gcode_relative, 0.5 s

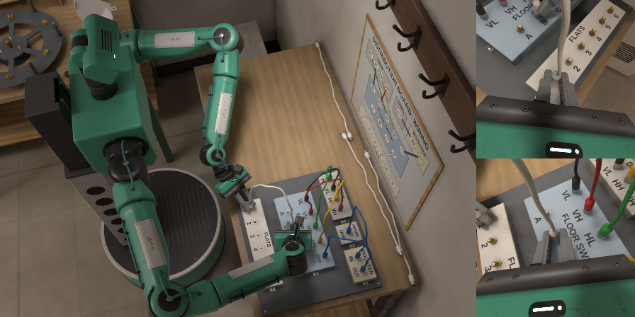R 515 -429 46, 19 73 -66, 97 -26 -1, 14. L 400 -325 49, 38 -65 -66, -86 -50 0, 14. Base. Camera 339 -1004 1542, 4 50 -87, 97 -22 -9

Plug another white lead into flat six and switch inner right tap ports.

T1 G91 G1 X0.0 Y-0.1 Z0.9 A-0.2 B0.1 C0.0 S32.0
T2 G91 G1 X-0.3 Y0.2 Z0.7 A0.2 B0.2 C0.0 S31.9
